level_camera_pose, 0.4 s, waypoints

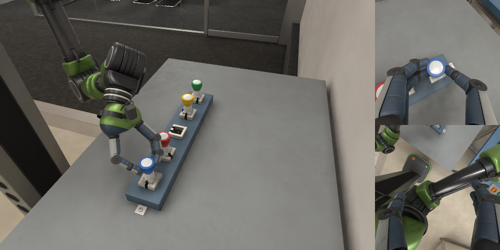R -459 -49 303, 10 99 -5, 32 -7 -94, 126, tips 0 -75 146, 12 74 147, -12 74 147. L -107 419 342, 43 74 -52, -78 1 -63, 25, tips 0 20 144, 12 -23 146, -12 -22 146. Base. Camera 1376, -2 66 75, 100 3 0
R385488326510599495532493406126t500500500i500500500m500500500 L473605336543574448422501437025t500500500i500500500m500500500 B500500500

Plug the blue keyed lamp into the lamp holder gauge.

R385488326510599495532492406126 L473605336543574448422501437010t500485494i500514496m500513496 B500500499
